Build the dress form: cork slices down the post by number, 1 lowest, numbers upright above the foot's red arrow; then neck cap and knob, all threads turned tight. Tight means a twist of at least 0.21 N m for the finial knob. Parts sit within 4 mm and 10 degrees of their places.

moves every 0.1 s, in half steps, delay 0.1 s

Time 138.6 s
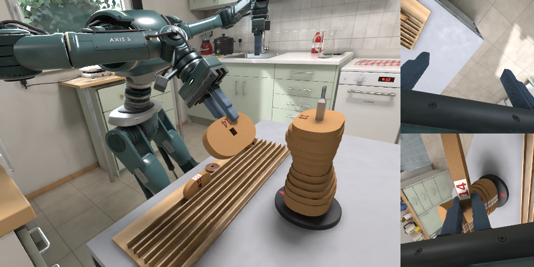C524 R517541360558567453448574542015e416501357 L559525503500600500527500596110e534486572

R576430512474500468500e563480492
R576432512474500468500e566478495
R578434513474498468500e571478498
R578444516476500469500
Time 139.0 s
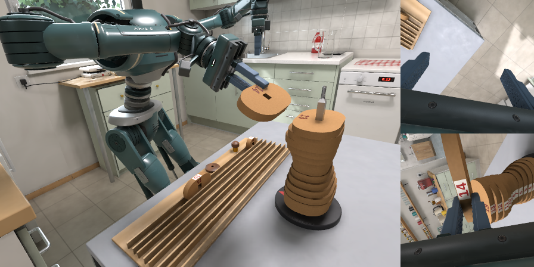C524 R534526363570542443467591526015e430497356 L559526503500600500527500596110e534486572

R582462521476500469500
R585482524476500469500
R585502527474500471500
R580514527476500472500
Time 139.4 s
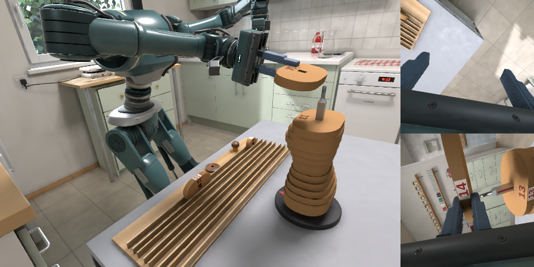C524 R551522367576516438487599509015e450497358 L559525503500600500527500596110e534486572

R563518522482498477500
R544514515489498484500e553512520
R521506508493500492500
R508502503
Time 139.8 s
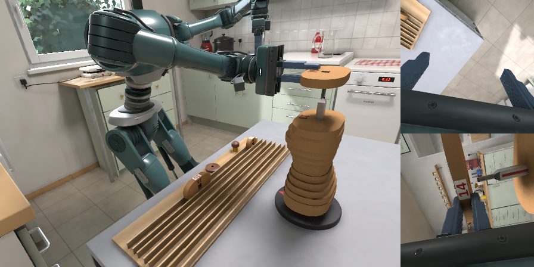C524 R561524371578500437500600500015e462500362 L559525503500600500527500596110e534486572

R500502500
hold
R500502500
R500518500
R500540500
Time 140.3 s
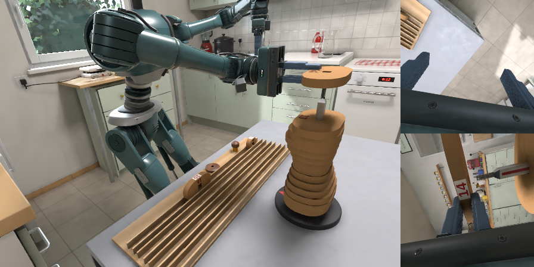C524 R561526371578500437499600499015e462500363 L559525503500600500527500596110e534486572

R500554500
R500558500
R500554500
R500544500500500500510e511514506
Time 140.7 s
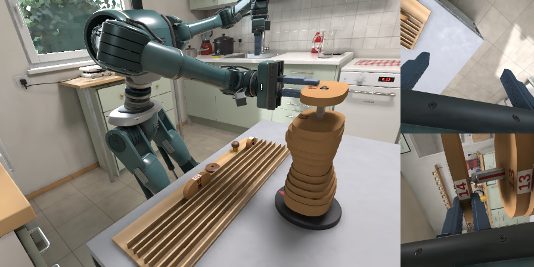C524 R561537371578499437500600499015e465506364 L559525503500600500527500596110e534486572

R500528500502500501509
hold
hold
hold
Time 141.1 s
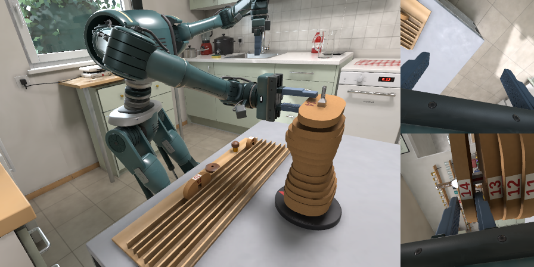C524 R561541371578500437499600499024e466507364 L559525503500600500527500596110e534486572

hold
R482500514
R462502527502500501500
R454516525509500512500
R453530512517500520500
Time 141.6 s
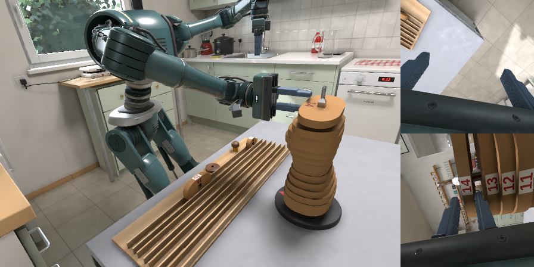C524 R555542375578504437496600502024e463507363 L559525503500600500527500596110e534486572

R452540507522500527500
R449544504524500531500e465484486
R448546506524500531500
R448546506524500531500
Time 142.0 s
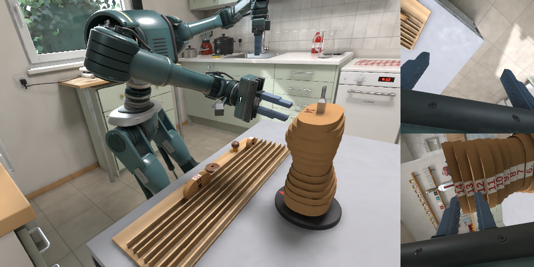C524 R546549376575527439479596516024e455505360 L559525503500600500527500596110e534487572

R446546505526500532500
R446544505526500532500
R445544506526500532500
R447546508526502532500
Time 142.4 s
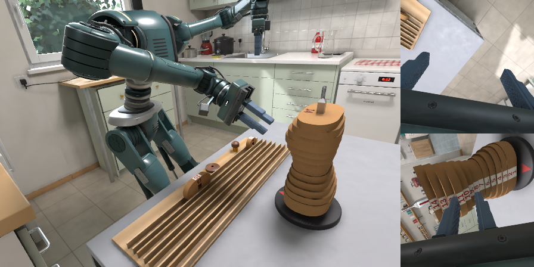C524 R535559377566553447458585533024e447503358 L559525503500600500527500596110e534486572

R445544506524502531500
R444544508524500531500
R444542508526500532500
R444542508526500532500
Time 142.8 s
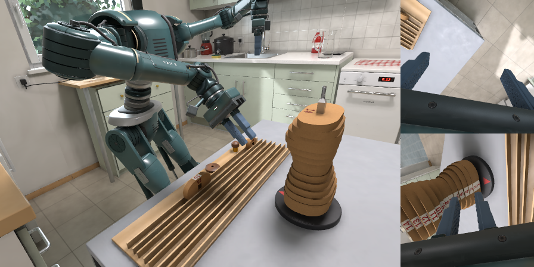C524 R523568379551575458441566547024e439503356 L559525503500600500527500596110e534486572

R444542508526500532500
R443542510526500532500
R443540510526500532500
R441540508526500532500e484494498
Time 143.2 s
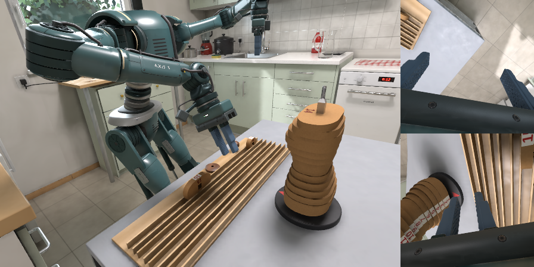C524 R511576381532591474429541557024e434503356 L559525503500600500527500596110e534486572

R443540510524500531500
R444536511524502531500
R448532509522502527500
R458526506519500522500
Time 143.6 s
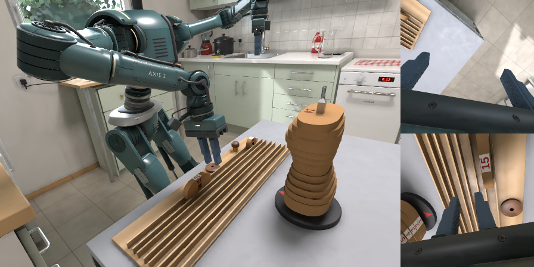C524 R499585383509599493423511563024e431503356 L559525503500600500527500596110e534486572

R469520504512500517500
R480512503509500512500
hold
R497502500
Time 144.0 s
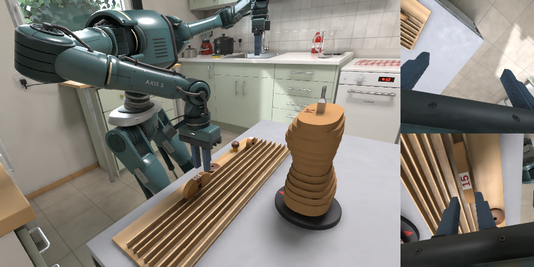C524 R494588384500600500423500564024e430503356 L559525503500600500527500596110e534486572

hold
hold
R502516501
R502532501
R502540501
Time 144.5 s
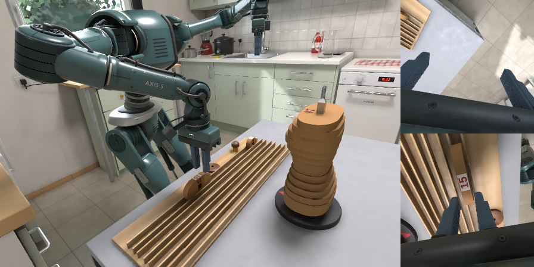C524 R494590384500600500423500564024e432504356 L559525503500600500527500596110e534486572

R502534501
R500522500
hold
hold
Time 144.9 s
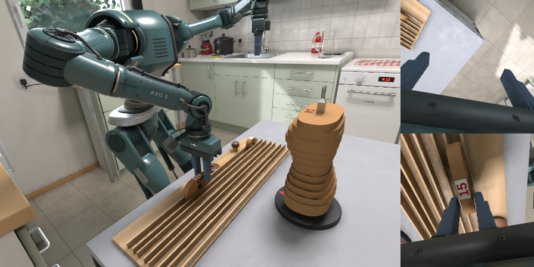C524 R494596384500600500423500564024e434505356 L559525503500600500527500596110e534486572

R500500500500500500476
hold
hold
hold
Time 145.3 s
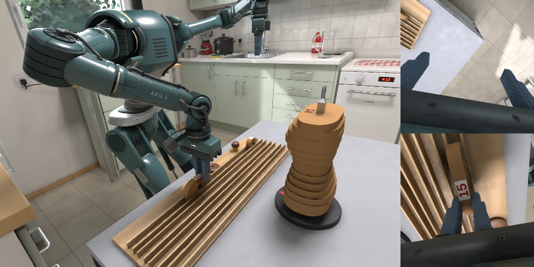C524 R494596384500600500423500564015e434505356 L559525503500600500527500596110e534486572

hold
hold
R500476500
R503450500
R514428495495500494500
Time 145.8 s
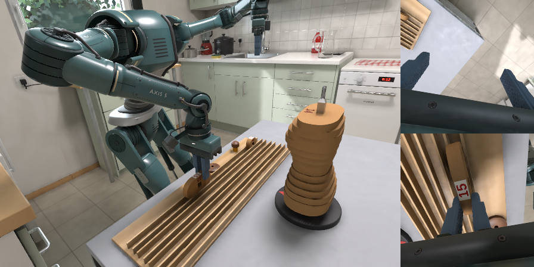C524 R494591384501600500423500564015e432504356 L559525503500600500527500596110e534486572

R529422492488500486500
R544424488481500478500
R555430486476500472500
R559434484474500471500
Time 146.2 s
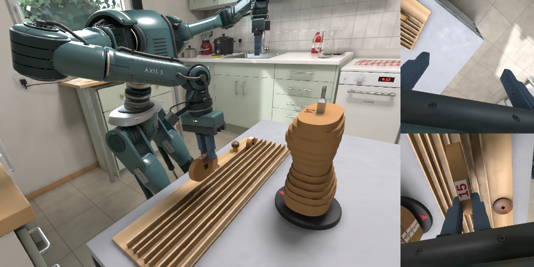C524 R502576382515598488424519562015e430502356 L559525503500600500527500596110e534486572

R562432484474498468500
R562430484474498468500e514484501
R562430484474500468500e519482502
R562430484476500469500
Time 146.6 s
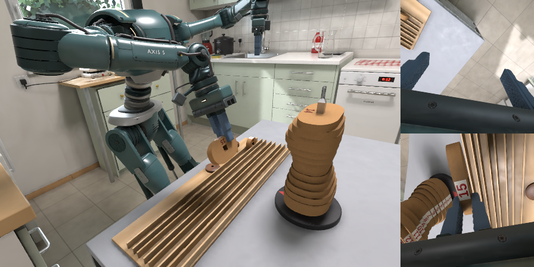C524 R515561379536589471431546556015e433499356 L559525503500600500527500596110e534486572

R561430486476500469500
R561428486474500468500
R559428484474500468500
R558428486474500468500
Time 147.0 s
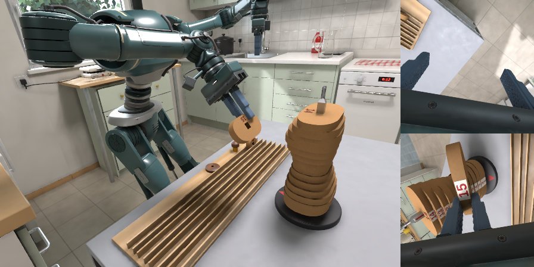C524 R529545375556569454446572543015e438497356 L559525503500600500527500596110e534486572

R558426486474500468500
R560426487476498469500
R558426486476498469500e528486506
R558430486474500468500
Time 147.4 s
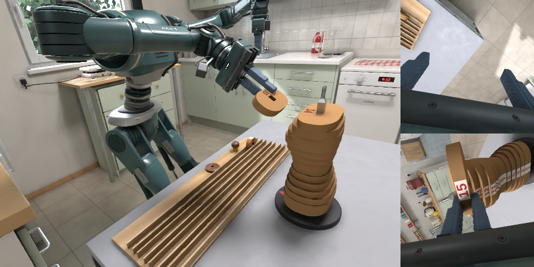C524 R540531372568549446461587531015e444495357 L559525503500600500527500596110e534487572

R558438489474500468500
R559458492476500469500
R560480493476500469500
R560500493476500469500
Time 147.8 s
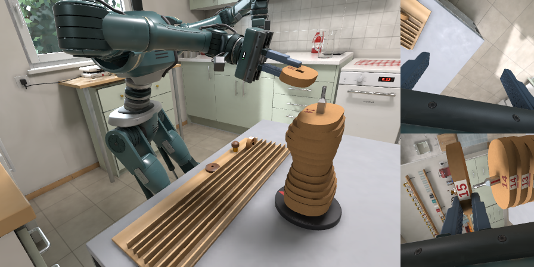C524 R554522370576519438485598512015e452496359 L559525503500600500527500596110e534487572

R556512495478500473500
R544514495481500478500
R530510497486500485500
R514506501494500491500
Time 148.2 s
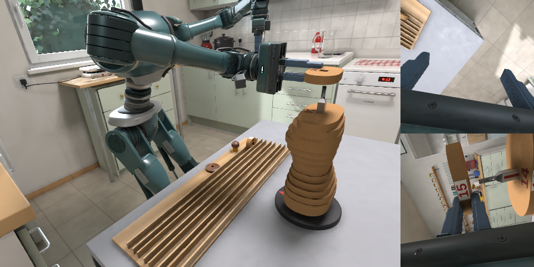C524 R562524369578502437498600500015e461500362 L559525503500600500527500596110e534487572

R504502501
hold
hold
R500514503e506498502
R500530503
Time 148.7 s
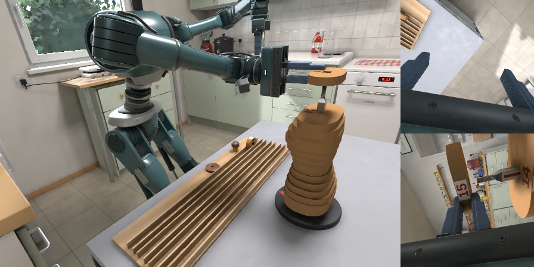C524 R563525369578500437500600500015e462501363 L559525503500600500527500596110e534486572

R500542503
R500546500
R500540500
R500534500500500500510
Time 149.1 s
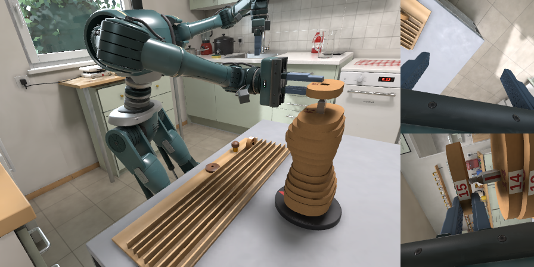C524 R563533370578500437500600500015e464504364 L559525503500600500527500596110e534486572

R500518500500500500509
hold
hold
hold
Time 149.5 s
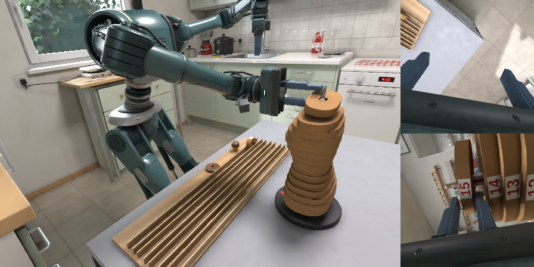C524 R563536370578500437499600500024e465506364 L559525503500600500527500596110e534486572

hold
R482500514
R466502529500500503500
R466518542507500510500e498498499
R480536547517500520500e512492504
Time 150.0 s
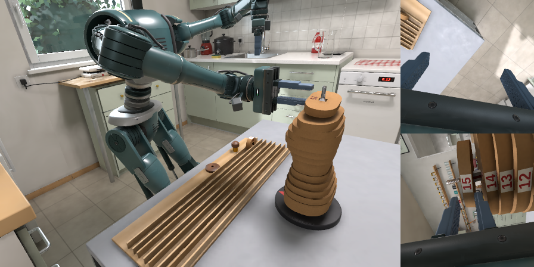C524 R558538375578504437497600502024e464506363 L559525503500600500527500596110e534486572

R488548553522500527500
R488550556524500531500
R488550556526500532500
R487554558526500532500
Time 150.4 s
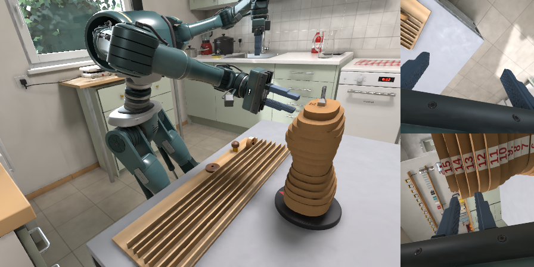C524 R555548386574530440476595519024e468505366 L559525503500600500527500596110e534487572

R487552558526500532500
R487552558526500532500
R487550558526500532500
R485550556524500531500
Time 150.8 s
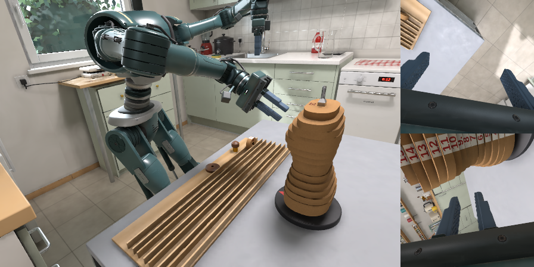C524 R552559398564557448456583535024e474507369 L559525503500600500527500596110e534487572

R484550558524500531500e529504522
R484550561526500532500
R484548561526500532500
R483550560526500532500
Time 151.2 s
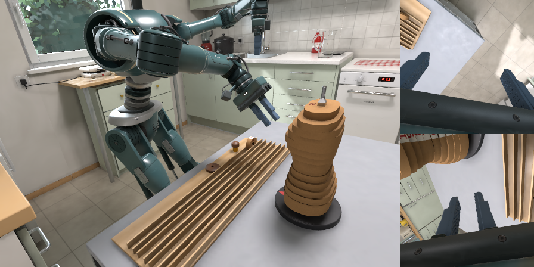C524 R549569411549578460439563549024e480509373 L559525503500600500527500596110e534486572

R484546558524500531500
R483546560526500532500
R483546560526500532500
R483546560527500530500
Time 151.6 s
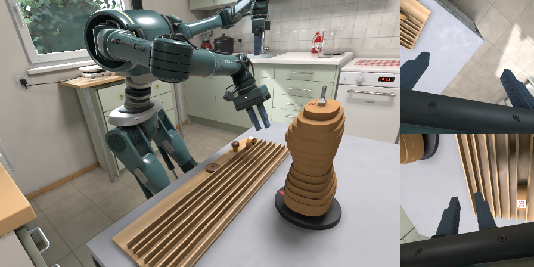C524 R545579423529593476428538558024e484513378 L559525503500600500527500596110e534486572

R482544561526500529500
R482542561524500531500
R485536554522500527500
R486530545519500522500
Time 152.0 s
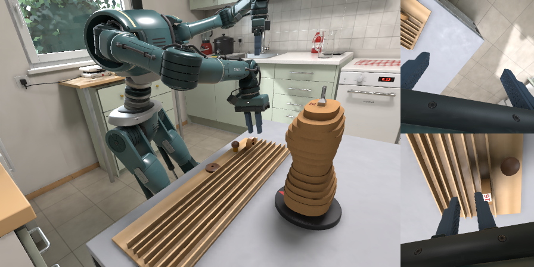C524 R541588437507600495423509563024e488519384 L559525503500600500527500596110e534486572

R490522530514500515500e511510516
R496514519509500512500
R498506509
hold
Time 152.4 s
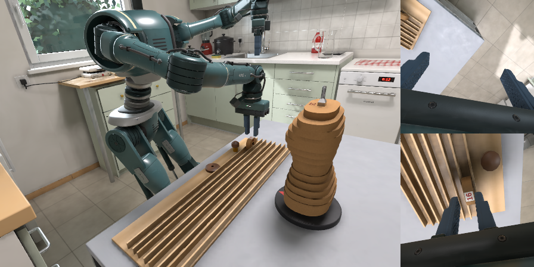C524 R540591440500600500423500563024e490521387 L559525503500600500527500596110e534486572

hold
hold
R500514500
R500528503
R500534503
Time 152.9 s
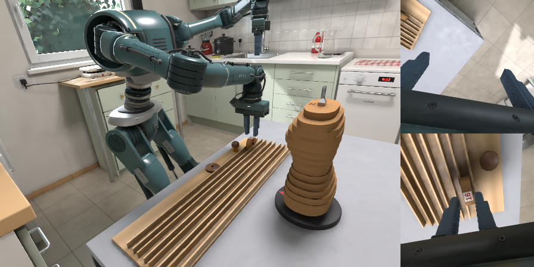C524 R540592440500600500423500563024e490522387 L559525503500600500527500596110e534486572

R500528503
R500516500
hold
hold
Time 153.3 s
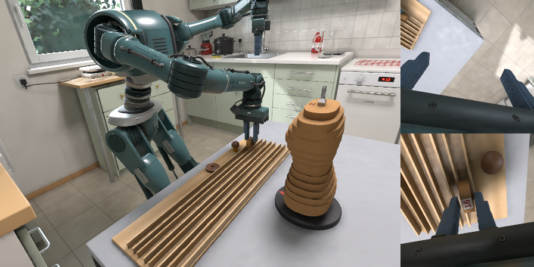C524 R540597441500600500423500563024e490524388 L559525503500600500527500596110e534486572

R500500500500500500476
hold
hold
hold
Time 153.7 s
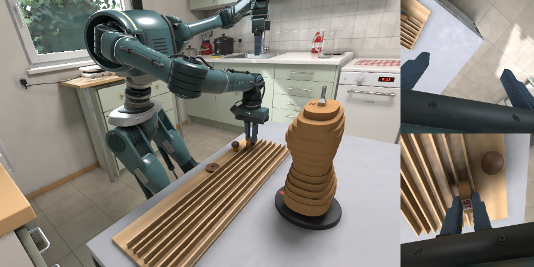C524 R540597441500600500423500563015e490524388 L559525503500600500527500596110e534486572

hold
hold
R500476500
R500450497
R505428484495500494500
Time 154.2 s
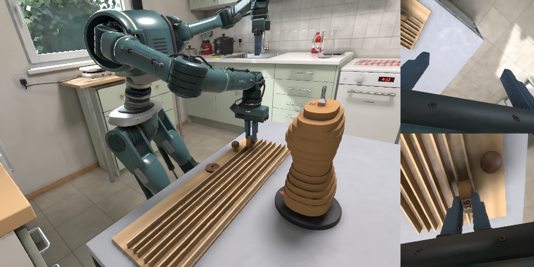C524 R540592440500600500423500563015e490522387 L559525503500600500527500596110e534486572

R508424469488500486500
R514424451481500476500
R517430440476500472500
R519432434474500471500e478452466
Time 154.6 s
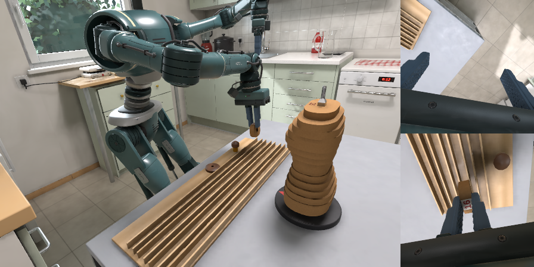C524 R543577431515598488424519562015e487514381 L559525503500600500527500596110e534486572

R520432433474500471500e479454472
R519430434476500469500e473460470
R519430434474500468500e472462471
R519430434474500468500
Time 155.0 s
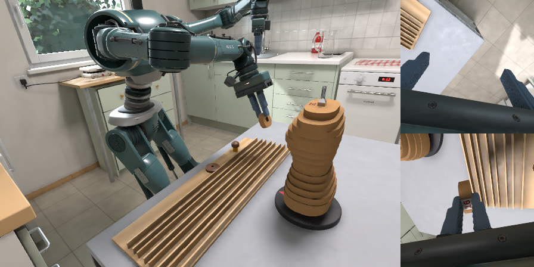C524 R547562418536589471431546556015e482505375 L559525503500600500527500596110e534486572

R521430436474500471500
R518428436474500471500
R518428436474500468500
R518426436474500468500
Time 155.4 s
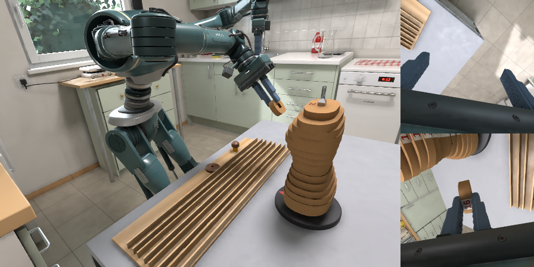C524 R551547404554572456444570545015e475499370 L559525503500600500527500596110e534486572

R518428436476500469500
R517426438476500469500
R515426436474500468500e463484480
R515430436474500468500e465484484
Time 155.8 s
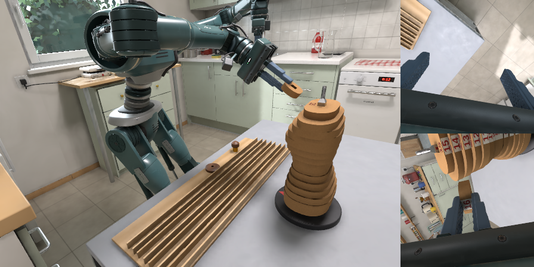C524 R554532391568549445462587531015e468496365 L559525503500600500527500596110e534486572

R515438436474500468500
R514458435474500471500
R512476431476500469500
R508498429476500469500
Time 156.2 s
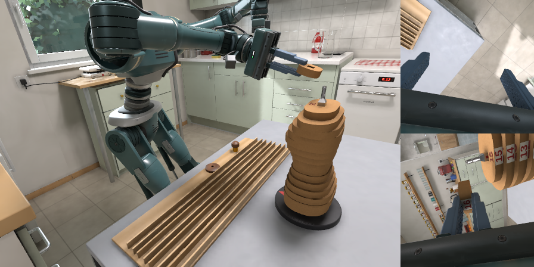C524 R558522375576519438485598511015e460497362 L559525503500600500527500596110e534487572

R508508433478500473500
R506510449481500478500
R504508465488500483500
R500504480494500491500
